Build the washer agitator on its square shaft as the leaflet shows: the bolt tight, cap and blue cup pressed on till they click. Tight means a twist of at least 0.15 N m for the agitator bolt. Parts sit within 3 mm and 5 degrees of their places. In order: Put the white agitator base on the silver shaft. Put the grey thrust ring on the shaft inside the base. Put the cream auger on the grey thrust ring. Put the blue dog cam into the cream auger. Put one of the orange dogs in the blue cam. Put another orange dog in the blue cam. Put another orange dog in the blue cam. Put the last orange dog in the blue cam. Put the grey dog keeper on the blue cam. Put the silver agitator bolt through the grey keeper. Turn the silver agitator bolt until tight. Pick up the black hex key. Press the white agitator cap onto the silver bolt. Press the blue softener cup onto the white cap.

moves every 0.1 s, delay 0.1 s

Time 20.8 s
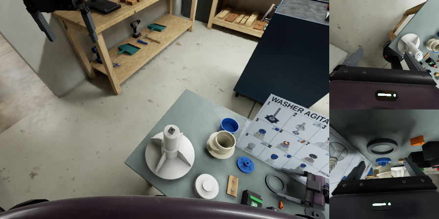C554 R621677281436564542446500416104e630560234 L436559352500600500600500495110e417493279

R499512501
R498518501
R497517500
R498512499
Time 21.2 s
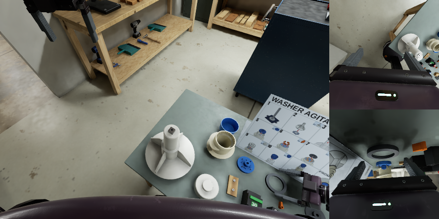C554 R621681282435564541446500416104e629566237 L436560352500600500600500495110e417493279

R499505499
hold
hold
hold
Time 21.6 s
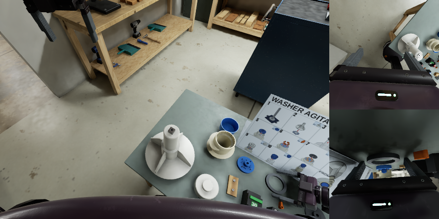C554 R621685282435564541446500416104e628570238 L436559352500600500600500495110e417493279

hold
hold
R498499500
R498499501
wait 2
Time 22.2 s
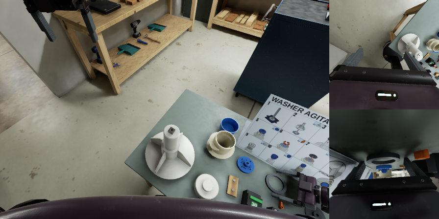C554 R620685282435564541446500416104e628569238 L436559352500600500600500495110e417493279

R499499499500500500460
R499499499500500500460
R499499499500500500460
hold
R499499499500500500460
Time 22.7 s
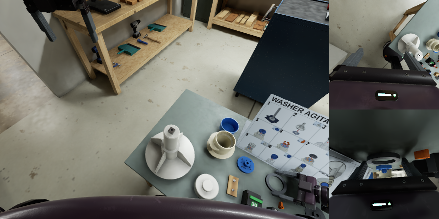C554 R620685282435564541446500416085e628570238 L436559352500600500600500495110e417493279

R499499499500500500490
R499498500500500500490
R499484500500500499490
R497467500
R485463503500498499500
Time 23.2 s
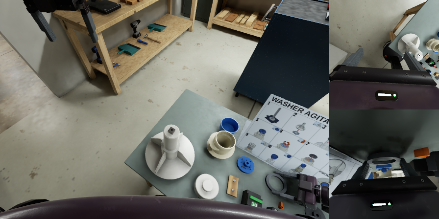C554 R620684282435564541446499416082e629566237 L436559352500600500600500495110e417493279

R469467506500494499500
R461470509499492499500e500477481 Le502501502
R454469512498491498500e499482486
R447469513499489498500e498487490
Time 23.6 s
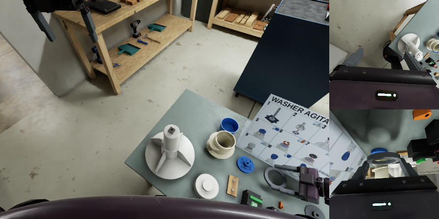C554 R609667286434566537451501413082e630551226 L436559352500600500600500495110e417493279

R444467515500489498500
R444468514499489498500
R445468514499489499500
R444468514499490500500
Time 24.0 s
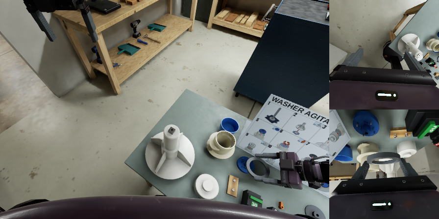C554 R586654292432569525466501406082e630546222 L436559352500600500600500495110e417493279

R444468515500490500500
R445468514500489500500
R445468514500489500500
R445468514500490501500
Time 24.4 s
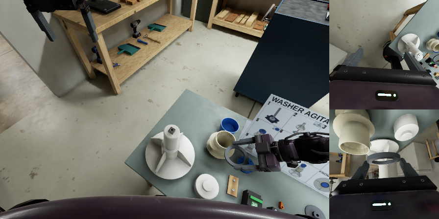C554 R561640298429569513482500402082e630549227 L436559352500600500600500495110e417493279

R444467514499490501500
R444467514500489501500
R445468514500489502500e489517554
R445468514500490502500e484512557
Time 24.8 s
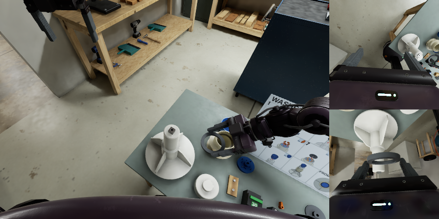C554 R537626305427568501498499400082e630558244 L436559352500600500600500495110e417493279

R447469513500491502500
R450474512500491503500
R456484511501492503500
R464497508501494502500
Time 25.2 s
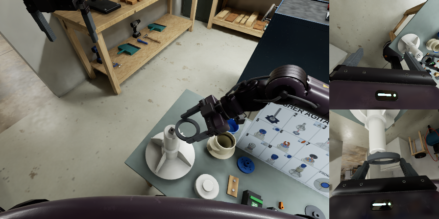C555 R516614310426566491512499401082e621563267 L436560352500600500600500495110e417493278

R479508504500496502500
R491513501500497501500
R498509500
hold
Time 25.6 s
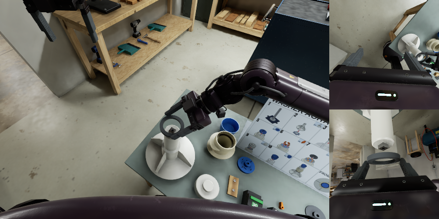C555 R503615314425564484521499402082e614567277 L436560352500600500600500495110e417493278

hold
hold
hold
hold
hold
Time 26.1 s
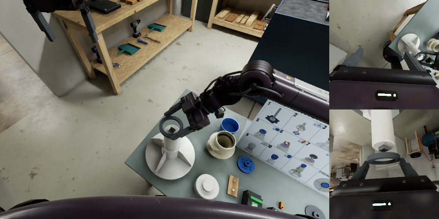C555 R503616314425564484521500402082e614567277 L436560352500600500600500495110e417493278

R501500498
hold
hold
R500500499
R501506499
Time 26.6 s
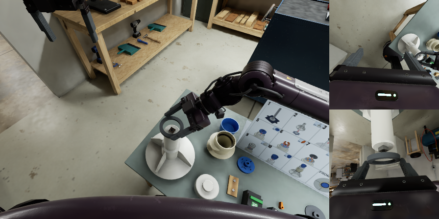C555 R503616314425564484521500402082e614567277 L436560352500600500600500495110e417493278

R502512498500500501500
R502513498
R501512498
R500511498
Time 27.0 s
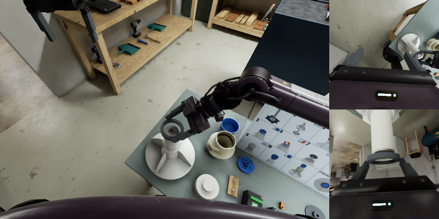C555 R504621314425564484521500402082e614569276 L436560352500600500600500495110e417493278

R500510499
R500506499
hold
hold
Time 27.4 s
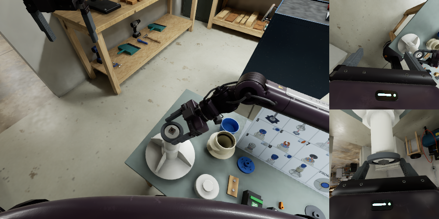C555 R504625313425564483521500402082e614570276 L436560352500600500600500495110e417493278

R500510499
R500522499
R500528499
R501529499
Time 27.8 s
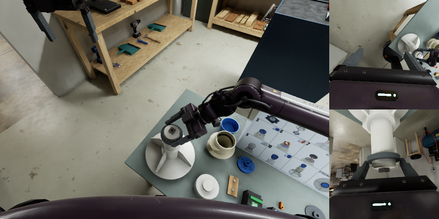C554 R504631314425564484521500402082e613572276 L436560352500600500600500495110e417493278

R500530499
R500530499
R500527499
R500525499
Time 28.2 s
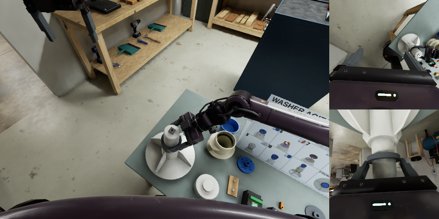C555 R504643314424563483521500402082e611577277 L436560352500600500600500495110e417493278

R501519499
R500513499
R500506499
hold
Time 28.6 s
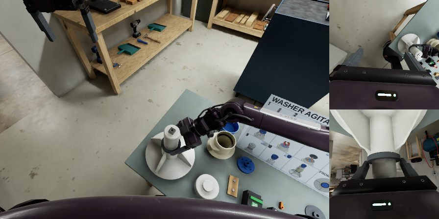C555 R504653313425564483521500402082e609580277 L436560352500600500600500495110e417493278

hold
R500499499500500500521
hold
hold
hold
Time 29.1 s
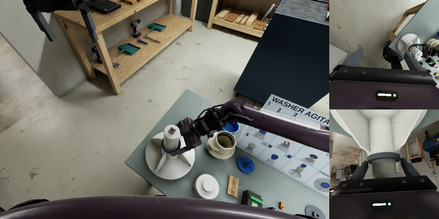C555 R504653313425564484521500402095e609580277 L436560352500600500600500495110e417493278

hold
R500500499
R507494501500500502500
R518482503501500505500
R530471506502500509500
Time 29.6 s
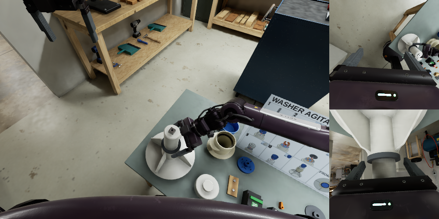C555 R505652314424563483521500402103e610580276 L436560352500600500600500495110e417493278

R539464508503500511500
R540468507504500509500
R535482504505500502500
R535494503506501492500
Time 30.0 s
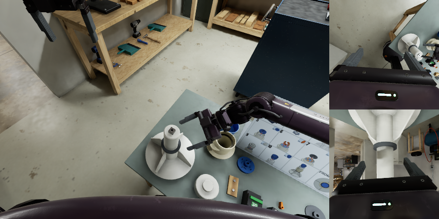C554 R521638317416553487520507402103e619573267 L436559352500600500600500495110e417493278

R542501502507503483500
R551504501507504472500
R558505501505503460500
R558505501503503454500e495481519
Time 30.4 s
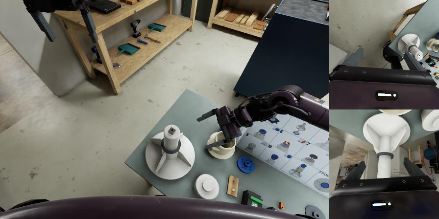C555 R540638318432573496519512403103e625564259 L436560352500600500600500495110e417493278

R551505500502502454500e487481533
R541507501501501462500e483481537
R527514501500500475500e485487529
R515520500500500487500e489494519
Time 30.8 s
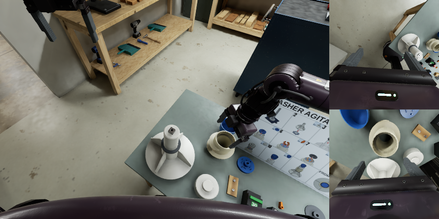C554 R560640319483599500521504402103e621556269 L436560352500600500600500495110e417494278

R506520499e493499511
R502514498
hold
R499501499
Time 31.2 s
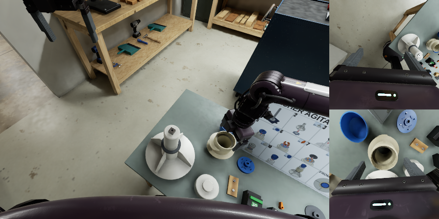C555 R567649319500600500521500402103e619555273 L436560352500600500600500495110e417493278

hold
hold
hold
hold
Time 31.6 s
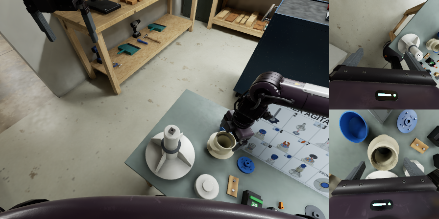C555 R567650319500600500521500402103e619555273 L436560352500600500600500495110e417493278

R499499498
hold
R499499499
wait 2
R500508500
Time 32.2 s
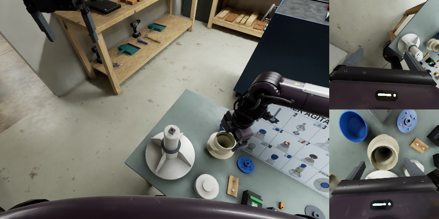C555 R566649319500600500521500402103e618555273 L436560352500600500600500495110e417493278

R500516500
R500519499
R500518500
R500515499
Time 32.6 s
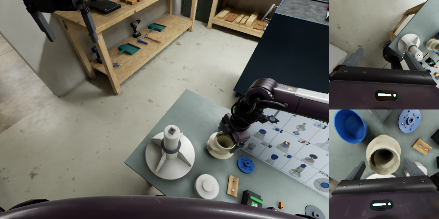C555 R566657319500600500521500402103e618557274 L436560352500600500600500495110e417493278

R499510499
R499504499
R500501499
hold
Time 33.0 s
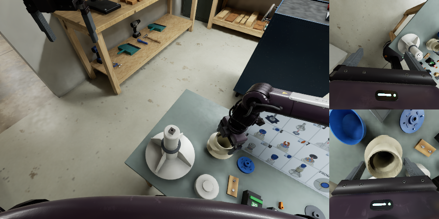C555 R566660319500600500521500402103e617560275 L436560352500600500600500495110e417493278

hold
R500499499500500500460
R499499499500500500460
R499499499500500500460
R500499499500500500460
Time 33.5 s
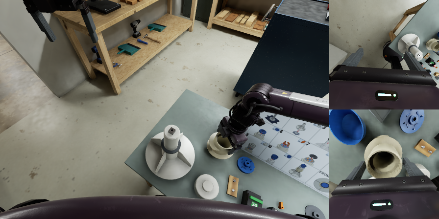C555 R566661319500600500521500402094e617560275 L436560352500600500600500495110e417493278

R500499499500500500460
R500499499500500500490
R500496499500500500490
R499481499500500500490
R496464499501500500500
